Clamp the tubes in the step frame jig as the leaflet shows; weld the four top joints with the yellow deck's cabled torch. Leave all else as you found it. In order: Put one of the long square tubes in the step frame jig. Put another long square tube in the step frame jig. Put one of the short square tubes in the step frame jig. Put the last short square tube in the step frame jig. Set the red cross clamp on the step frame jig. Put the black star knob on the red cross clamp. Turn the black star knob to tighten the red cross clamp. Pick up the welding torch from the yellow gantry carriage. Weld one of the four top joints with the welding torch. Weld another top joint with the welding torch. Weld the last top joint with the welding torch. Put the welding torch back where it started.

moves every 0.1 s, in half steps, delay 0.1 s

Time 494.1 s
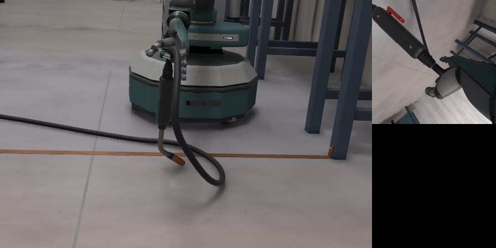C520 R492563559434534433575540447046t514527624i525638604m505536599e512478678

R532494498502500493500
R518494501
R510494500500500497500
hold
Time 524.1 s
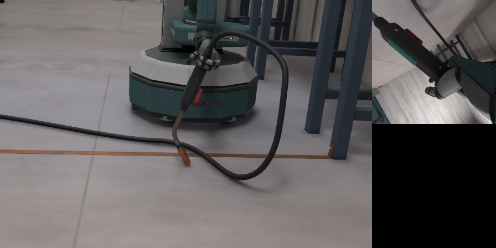C520 R517573607448490415579533448006t514527624i521548615m505546607e522477679

hold
Rt501502500
Rt502503500
Rt503505500
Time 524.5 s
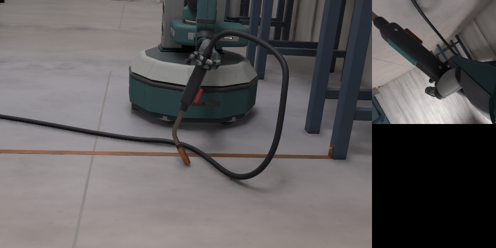C520 R517573607448490415579533448004t515528624i520548615m505546607e522477679

hold
Rt502503500
Rt502499500
Rt501496501
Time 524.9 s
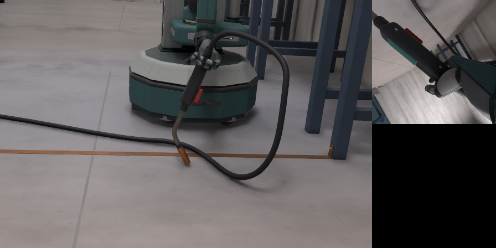C520 R517573607448490415579533448002t517531624i520549615m505546607e522477679

Rt500493501m500498501
Rt499492501m500501502
Rt498491500m500501502
Rt498493501m500501503
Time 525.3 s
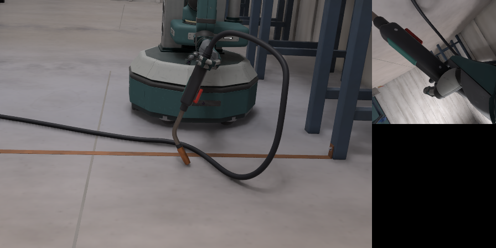C520 R517573607448490415579533448012t516520625i520548615m505547609e522477679

Rt498500500
Rt498505499m500501502
Rt498506499m500501502
Rt499506499m500501502
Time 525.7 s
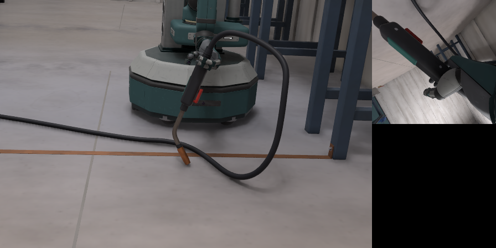C520 R517573607448490415579533448009t514524625i520548615m505548612e522477679

Rt500506500m500501502
Rt501506500m500501502
Rt502506500m500501502
Rt502502500m500501502
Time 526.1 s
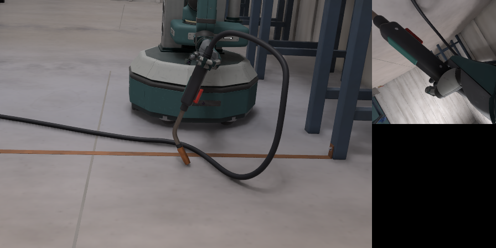C520 R517573607448490415579533448004t514529624i520549615m505549614e522477679

Rt502498501m500501502
Rt503493501i500498500m500501502
Rt502489501i500496500m499505503
Rt501487501m499505504
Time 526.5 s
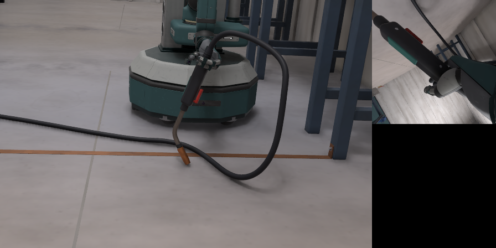C520 R517573607448490415579533448014t517521626i521548616m505553618e522477679

Rt499490500
Rt499496500i499497500m500502502
Rt499505499i499499500m500502502
Rt500513499i499501501m500502502
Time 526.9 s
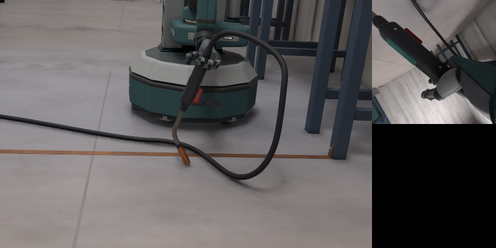C520 R517573607448490415579533448020t516517625i520548617m504556621e522477679

hold
hold
hold
hold
